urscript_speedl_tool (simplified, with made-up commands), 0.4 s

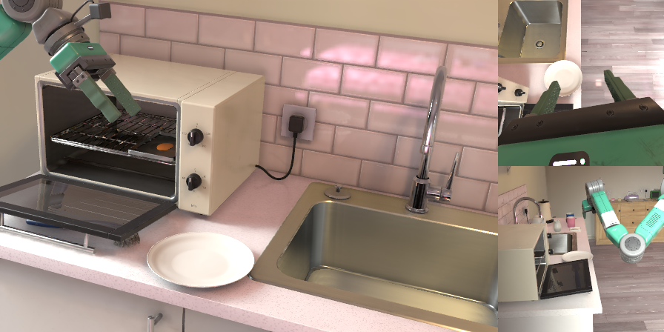R -185 283 934, 68 70 -24, -17 -17 -97, 80. Base. Camera 593, 2 36 93, 100 -7 0

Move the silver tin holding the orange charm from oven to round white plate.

speedl(in_tool([-0.065, -0.145, 0.005, 0.51, 0.04, -0.44]), a=5)
rq_move(91)
set_base([0.000, 0.000, 0.000])
